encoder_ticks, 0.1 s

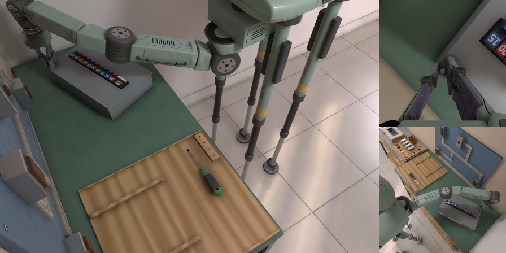R joints 19 105 92 39 79 100 64, 759 -427 95, 0 1 -100, -84 54 0, 15. Torso joints 560. Base. Camera 792 680 923, -32 -51 -80, -84 54 -1
2262,3241,3095,2491,2949,3191,2782,15,560,0,0,2048

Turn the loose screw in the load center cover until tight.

2274,3243,3108,2464,2942,3191,2456,15,560,0,0,2048
